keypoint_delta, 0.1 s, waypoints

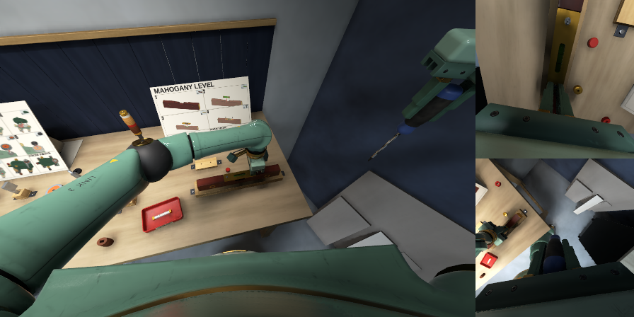R 353 195 248, 2 100 0, 97 -2 -24, 29. L 60 546 330, 1 100 0, -15 0 99, 8. Base. Head -4 54. Camera 627, 0 81 58, 100 0 0

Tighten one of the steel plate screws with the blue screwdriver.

R499499500529500493472501507 L500500500502499492499499507 B500499500 E500500
